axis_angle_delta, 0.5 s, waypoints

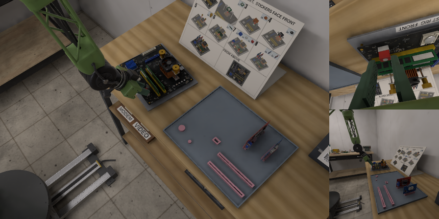R 891 93 55, 53 18 -83, -32 95 0, 26. Base. Camera 879 -512 850, 6 53 -84, 97 -23 -8

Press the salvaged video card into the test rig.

position: 6.8 -5.8 4.0; rotation: 0.10 -0.94 -0.31 0.7
base: 0.0 0.0 0.0
